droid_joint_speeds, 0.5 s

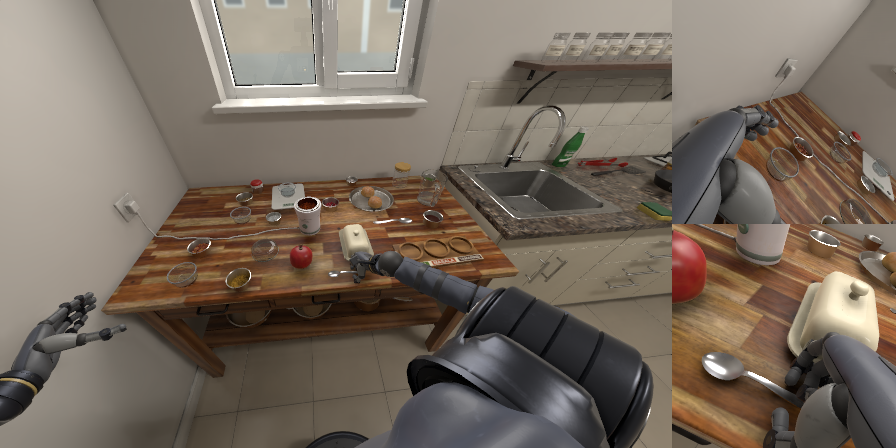R joints -10 49 -9 99 29 -40 57, 484 -399 0, 18 30 -94, 88 -47 2, 14, tips 17 26 106, 17 67 107, 7 44 75, -10 40 66, -22 39 60. L joints 11 29 -5 103 58 -38 53, 607 205 222, 38 -87 -32, -92 -40 0, 96, tips 15 23 117, 21 -117 117, 4 -117 118, -13 -118 115, -27 -112 97. Torso joints 822. Base. Head -37 41. Camera 116 -49 682, 61 -45 -66, -60 -80 0

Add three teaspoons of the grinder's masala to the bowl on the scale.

[-0.01, 0.00, 0.01, 0.01, -0.01, 0.00, 0.01, 0.94, 0.002, 0.012, 0.000, 0.002, -0.022, -0.001, 0.000, 0.000, 0.000, 0.000, 0.000, 0.000, 0.000, 0.000, 0.000, -0.01, 0.00, 0.00, 0.01, 0.01, 0.00, 0.00, 0.00, 0.000, 0.000, 0.000, 0.000, 0.000, 0.000, 0.000, 0.000, 0.000, 0.000, 0.000, 0.000, 0.000, 0.000, 0.000, 0.000, 0.000, 0.000, 0.000, 0.00, 0.00]
